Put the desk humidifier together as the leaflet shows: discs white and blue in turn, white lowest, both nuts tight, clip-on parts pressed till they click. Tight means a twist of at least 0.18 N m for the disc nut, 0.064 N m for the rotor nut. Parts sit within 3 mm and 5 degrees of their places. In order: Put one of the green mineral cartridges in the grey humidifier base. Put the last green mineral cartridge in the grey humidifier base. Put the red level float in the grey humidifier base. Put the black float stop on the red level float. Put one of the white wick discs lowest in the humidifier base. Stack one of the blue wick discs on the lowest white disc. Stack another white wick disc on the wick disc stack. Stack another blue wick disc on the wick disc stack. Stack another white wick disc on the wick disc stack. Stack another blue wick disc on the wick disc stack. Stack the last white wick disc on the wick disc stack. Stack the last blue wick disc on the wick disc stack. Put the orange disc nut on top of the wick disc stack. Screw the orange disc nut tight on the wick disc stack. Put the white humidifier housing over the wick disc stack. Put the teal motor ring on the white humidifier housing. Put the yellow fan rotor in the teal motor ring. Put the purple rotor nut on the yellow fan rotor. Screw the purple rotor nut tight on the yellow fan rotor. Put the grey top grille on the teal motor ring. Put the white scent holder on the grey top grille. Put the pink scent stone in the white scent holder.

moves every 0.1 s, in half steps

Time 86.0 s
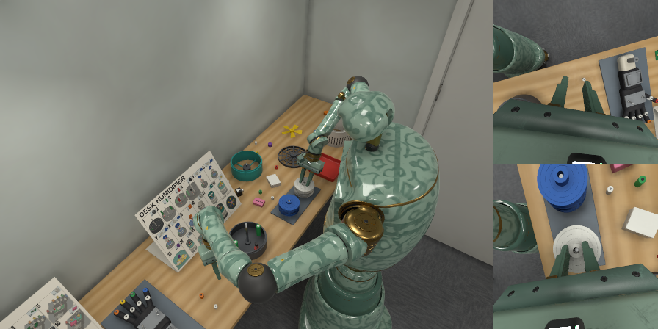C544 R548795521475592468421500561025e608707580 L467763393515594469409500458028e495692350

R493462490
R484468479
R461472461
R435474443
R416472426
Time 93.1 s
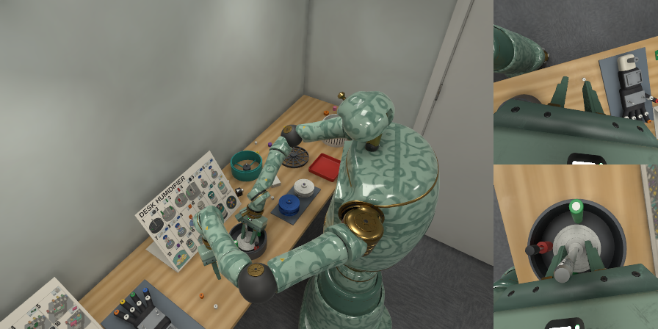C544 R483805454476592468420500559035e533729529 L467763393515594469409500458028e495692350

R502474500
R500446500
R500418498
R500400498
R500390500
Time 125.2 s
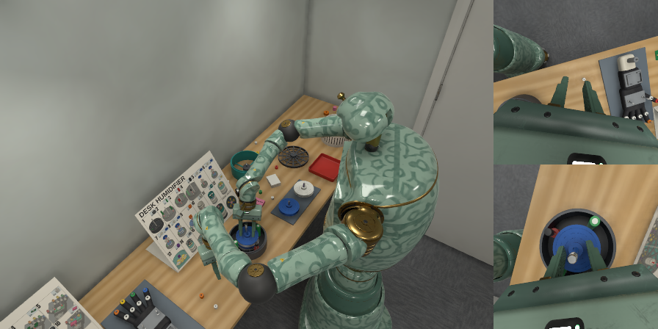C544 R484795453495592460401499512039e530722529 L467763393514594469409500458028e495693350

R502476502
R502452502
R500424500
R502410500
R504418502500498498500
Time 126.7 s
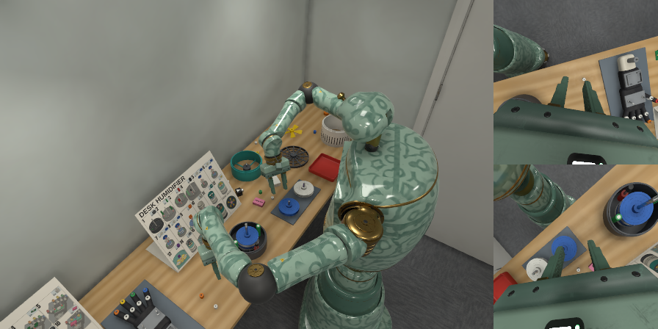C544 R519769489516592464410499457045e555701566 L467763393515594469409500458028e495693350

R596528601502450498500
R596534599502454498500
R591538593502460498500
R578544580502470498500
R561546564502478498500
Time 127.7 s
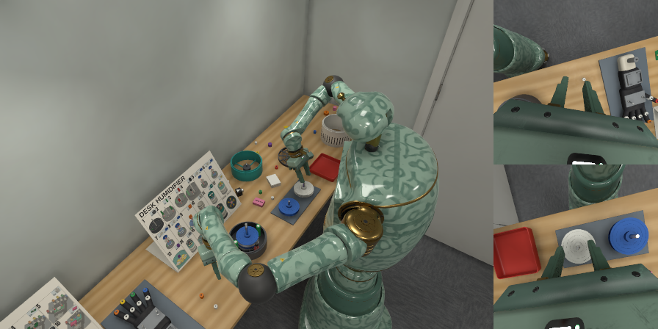C544 R550787522531592475439499421045e581704578 L467763393515594469409500458028e495693350

R502502500
hold
R500500500
hold
hold
R500514500
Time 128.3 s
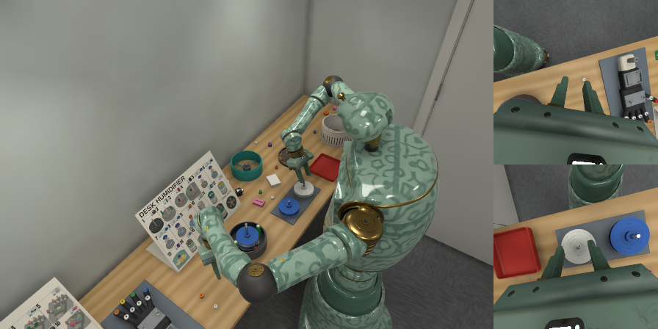C544 R550787522531592475439499421045e581704578 L467763393514594469409500458028e495693350

R500530500
R500544500
R500552502
R502550500
R502542500
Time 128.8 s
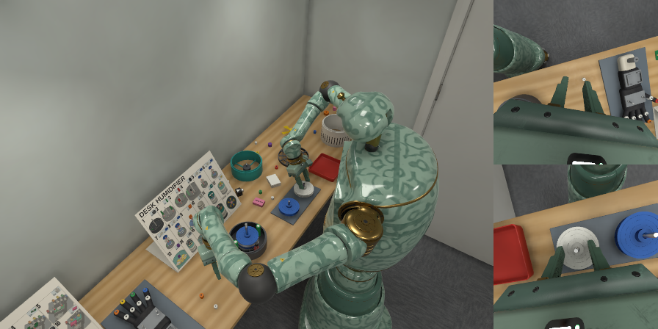C544 R550799522532591475439500421045e577709577 L467763393514594469409500458028e495693350

R500524500
R500510500
R500502500
hold
R500500500500500500460
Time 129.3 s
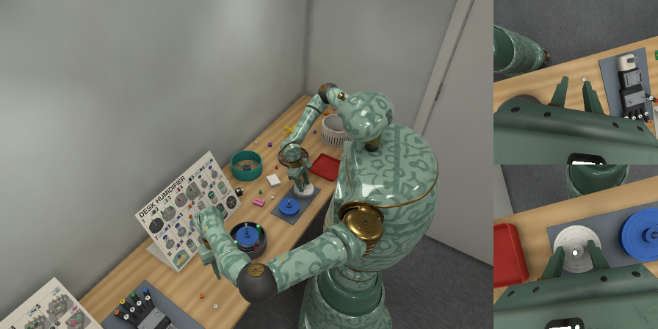C544 R550802522531592475439499421045e576711576 L467763393514594469409500458028e495693350

R500500500500500500460
R500500500500500500460
hold
hold
hold
R502482500
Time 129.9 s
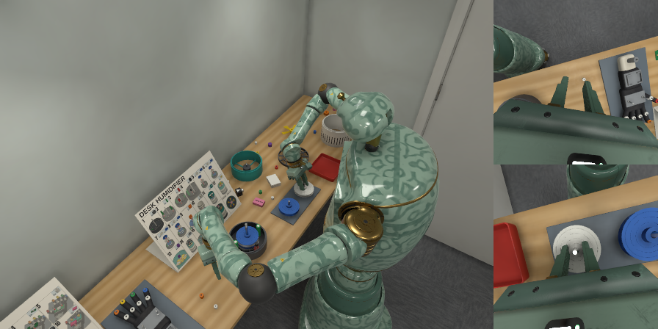C544 R550802522532592475439500421025e576711576 L467763393514594469409500458028e495693350

R502462500
R500444500e513470507
R498432496e511464507
R489432487500504500500e504470504
R476440472500510500500e486476497
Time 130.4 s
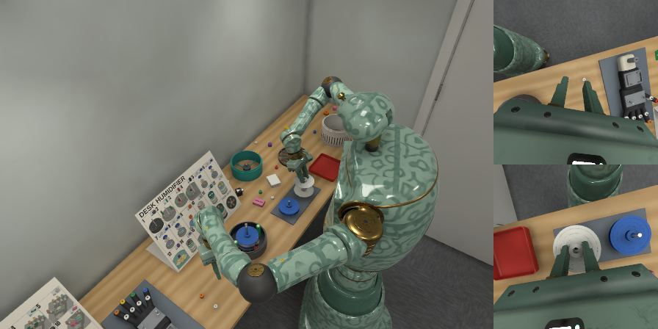C544 R549788521531592475438499421025e579704578 L467763393515594469409500458028e495693350

R454446449498516500500e459484487
R432448429498520500500e436494477
R422454418498526500500e425498470
R417460412498530500500
R415466410498534502500
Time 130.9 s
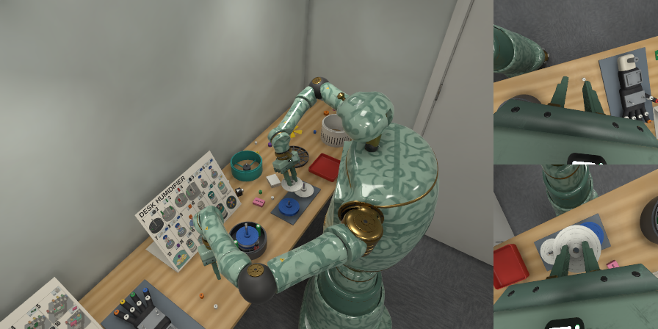C544 R532775503526592470424500435025e563701571 L467763393515594469409500458028e495693350

R413468408498536502500
R413474406498536502500
R413478406498536502500
R413482408498536502500
R411486409498534502500
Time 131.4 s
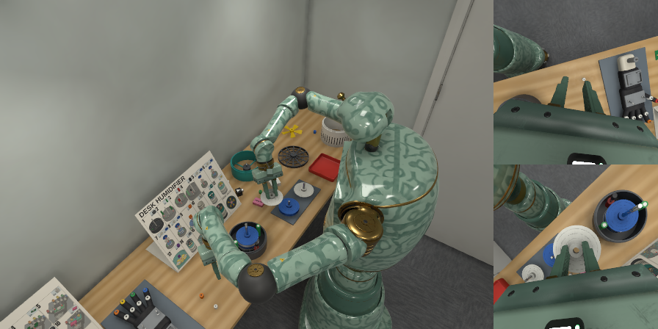C544 R509768479515592463407500463025e543703556 L467763393514594469409500458028e495693350

R411492409500532502500
R413498410500528504500
R422508420498522504500
R435518433498516504500
R457524457
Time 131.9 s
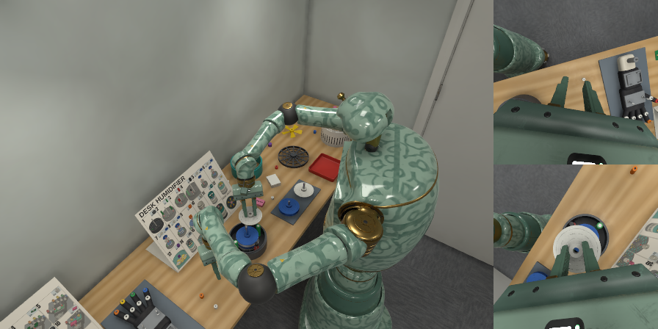C544 R487769456506592460401500484025e529707534 L467763393514594469409500458028e495693350

R476528478
R491524493
R498514498
R500506500
R502504500
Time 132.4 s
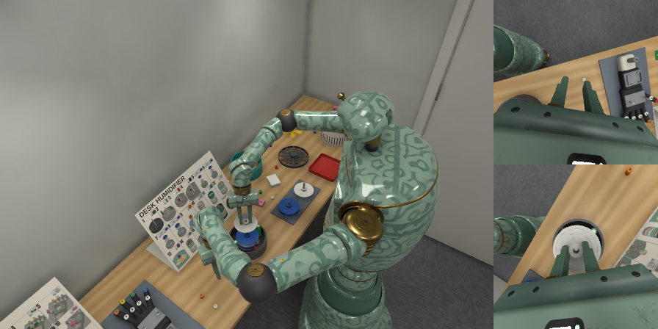C544 R484774453505592460401499485025e527710529 L467763393514594469409500458028e495693350

hold
hold
hold
R500500500
R502504500
R504510500
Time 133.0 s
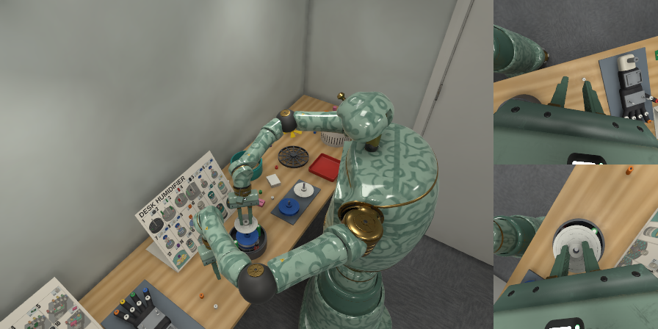C544 R484775453505592460401499485025e527710529 L467763393515594469409500458028e495693350

R502510500
R500510500
R500510500
R502510502
R502510502
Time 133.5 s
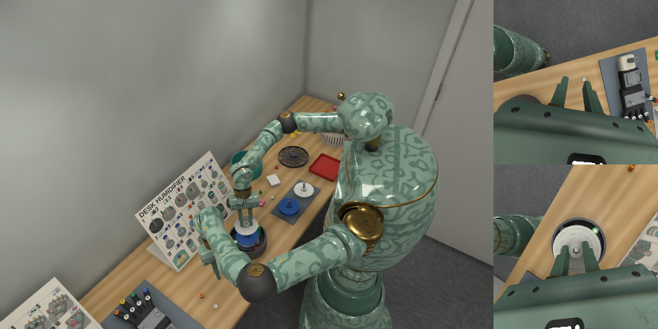C544 R484778453505592460401499485025e527712529 L467763393515594469409500458028e495693350

R502510500
R502510500
R502508502
hold
hold
hold
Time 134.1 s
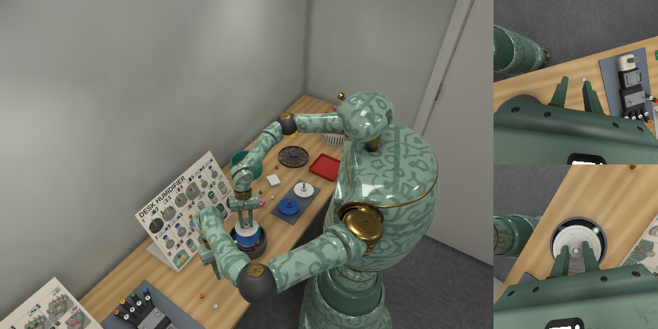C544 R484780453505591460401499486025e528713529 L466763393515594469409500458028e495693350

R502508500
R502520500
R502534502
R502544502
R502542502
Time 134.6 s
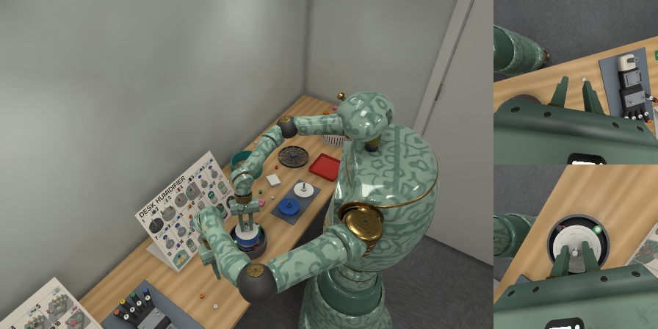C544 R484787453505591460401499486025e528717527 L467763393515594469409500458028e495693350

R502532502
R502520502
R502510502
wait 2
R500500500
hold
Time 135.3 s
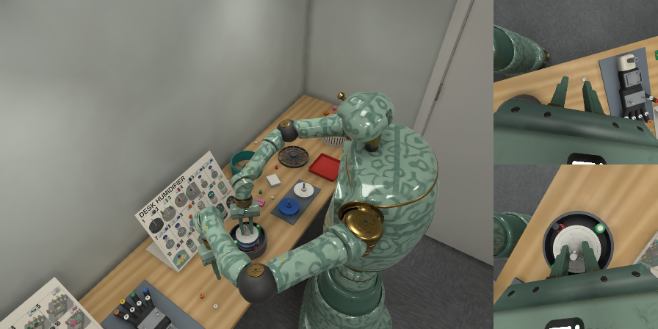C544 R484792453505591460401499486025e528720526 L467763393515594469409500458028e495693350

hold
hold
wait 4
R500500500500500500514
R500500500500500500510
hold
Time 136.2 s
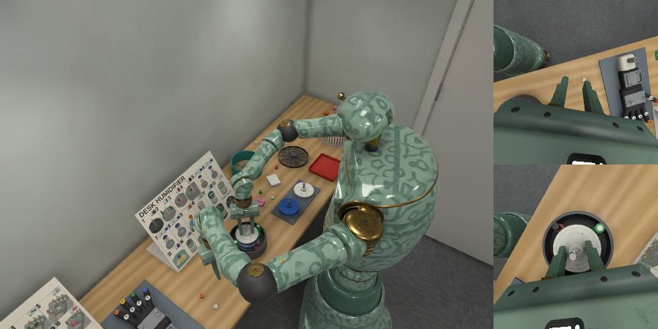C544 R484792453505591460401499486035e528720526 L467763393514594469409500458028e495693350

hold
R502496500
R502482500
R502462502
R502434500
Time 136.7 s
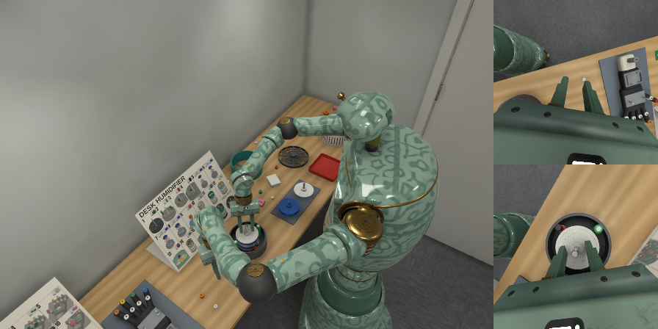C544 R484786453505592460401499486035e528718527 L467763393515594469409500458028e495693350

R502418500
R506422504
R515434515500500498510
R539452535
R562468555
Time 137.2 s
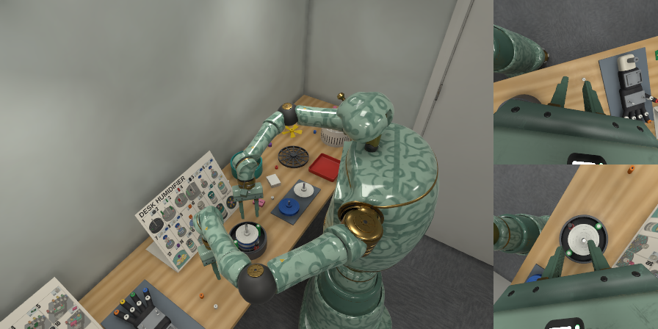C544 R490769459505592460401499486045e529707535 L466763393515594469409500458028e495693350

R580486574500500500500
R591500583
R595514585500500498500
R597526587
R595536585500500498500
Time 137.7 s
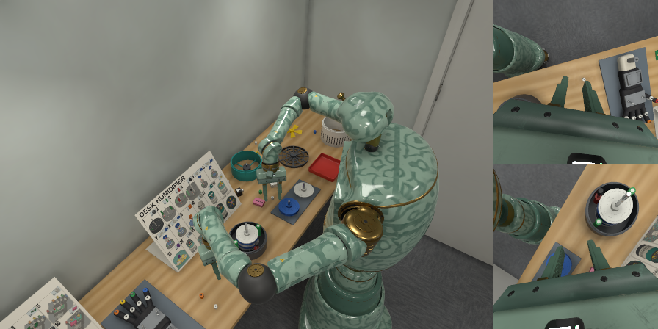C544 R514771481504592460401498486045e547705560 L467763393515594469409500458028e495693350

R588544580
R577552568
R565556557
R541552535502500498500
R521542518
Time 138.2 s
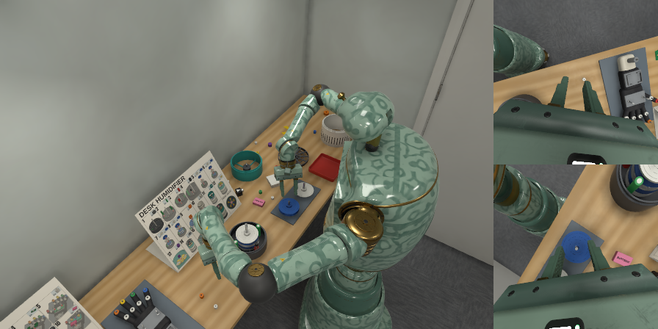C544 R530784495504592460401499487045e567710573 L467762393514594469409500458028e495693350

R509526507
R504514502
hold
R500502500
hold
